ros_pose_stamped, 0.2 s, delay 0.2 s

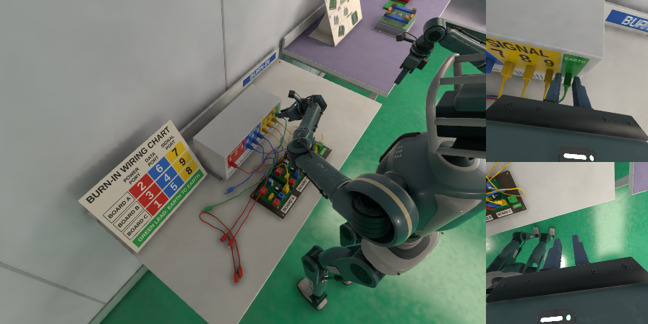R 377 -368 339, 9 2 -100, 28 -96 1, 22. L 646 -21 118, 68 23 -70, 30 -95 -2, 22. Base. Camera -2 655 1055, 46 -33 -82, -57 -82 1
right_pose: {position: {x: 0.3773, y: -0.3681, z: 0.3386}, orientation: {x: -0.989, y: -0.141, z: -0.044, w: 0.003}}
right_gripper: {position: 0.0219}
left_pose: {position: {x: 0.6461, y: -0.0211, z: 0.1181}, orientation: {x: -0.911, y: -0.136, z: -0.384, w: 0.068}}
left_gripper: {position: 0.0219}
base: {forward: 0.0000, left: 0.0000, turn_left: 0.000}

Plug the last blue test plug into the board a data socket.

right_pose: {position: {x: 0.3771, y: -0.3679, z: 0.3387}, orientation: {x: -0.989, y: -0.141, z: -0.044, w: 0.003}}
left_pose: {position: {x: 0.5956, y: 0.0171, z: 0.1949}, orientation: {x: -0.920, y: -0.101, z: -0.375, w: 0.049}}
